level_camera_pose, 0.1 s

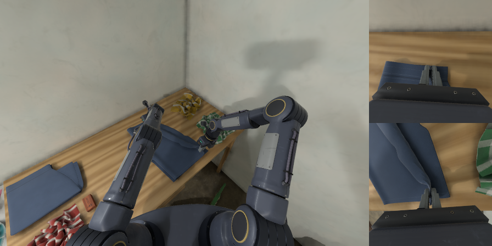R 105 766 449, -30 95 -8, 81 30 50, 6. L -271 765 684, -51 78 36, 73 16 67, 6. Base. Head -6 49. Camera 1597, 0 76 65, 100 -1 0
R526691362470595492581530550006 L432691421449578536573516567006 B500500500 E500500

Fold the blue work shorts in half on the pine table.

R526692362472596494582527550044 L432691421452578539575514564024
